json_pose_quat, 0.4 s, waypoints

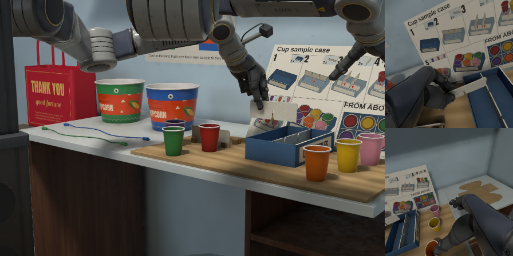R 537 -211 230, 31 63 -71, 90 -44 0, 96, tips 15 -12 123, 21 106 124, 4 106 125, -13 107 122, -28 104 102. L 662 147 124, 9 -24 -97, -93 -37 0, 0, tips 15 -38 125, 24 -51 126, 7 -52 126, -10 -42 57, -22 -41 51. Base. Camera -352 -739 319, 65 74 -19, 75 -66 -1
{"right": {"position": [0.537, -0.211, 0.230], "rotation": [0.202, -0.784, -0.489, -0.324], "gripper": 0.096, "thumb": [0.015, -0.012, 0.123], "index": [0.021, 0.106, 0.124], "middle": [0.004, 0.106, 0.125], "ring": [-0.013, 0.107, 0.122], "little": [-0.028, 0.104, 0.102]}, "left": {"position": [0.662, 0.147, 0.124], "rotation": [0.074, 0.820, -0.558, 0.106], "gripper": 0.000, "thumb": [0.015, -0.038, 0.125], "index": [0.024, -0.051, 0.126], "middle": [0.007, -0.052, 0.126], "ring": [-0.010, -0.042, 0.057], "little": [-0.022, -0.041, 0.051]}, "base": [0.000, 0.000, 0.000]}

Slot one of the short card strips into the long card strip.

{"right": {"position": [0.536, -0.212, 0.231], "rotation": [0.202, -0.784, -0.488, -0.324]}, "left": {"position": [0.673, 0.078, 0.112], "rotation": [0.067, 0.840, -0.528, 0.107], "thumb": [0.016, -0.048, 0.121], "index": [0.022, -0.047, 0.124], "middle": [0.006, -0.049, 0.123], "ring": [-0.010, -0.043, 0.056], "little": [-0.022, -0.042, 0.051]}}
